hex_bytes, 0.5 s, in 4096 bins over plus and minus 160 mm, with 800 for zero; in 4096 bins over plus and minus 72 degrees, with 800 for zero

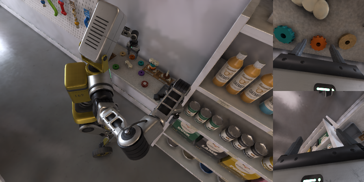R 232 665 351, 0 100 0, -25 0 97, 110. L 58 896 1021, 0 100 0, -78 0 62, 76. Base. Camera 925, 9 81 57, 99 -11 0

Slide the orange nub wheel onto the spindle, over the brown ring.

8008008008008008000007F68008A37FD803800ACF800800800
